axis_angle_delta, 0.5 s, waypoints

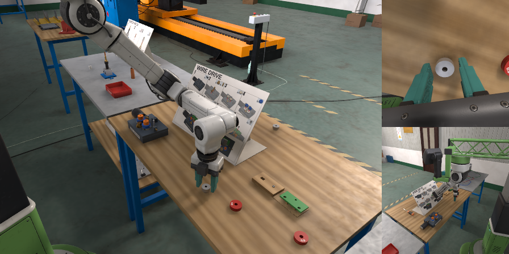R 387 -420 28, 1 0 -100, 12 -99 0, 44. Base. Camera -229 -779 695, 70 48 -52, 57 -82 0

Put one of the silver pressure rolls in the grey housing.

position: 0.0 0.0 0.1; rotation: -0.57 0.82 -0.03 0.3; gripper: 0.1
base: 0.0 0.0 0.0
